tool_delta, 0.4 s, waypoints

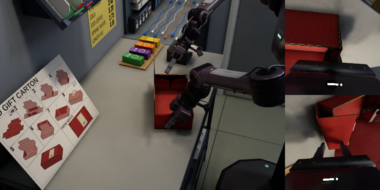R 110 798 1252, -52 71 -47, -4 -57 -82, 50. L 97 867 964, -51 86 1, -2 0 -100, 9. Base. Camera 891, 0 60 80, 100 1 0

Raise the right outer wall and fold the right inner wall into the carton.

R511518520500500500499 L502497503501498501491 B500500500
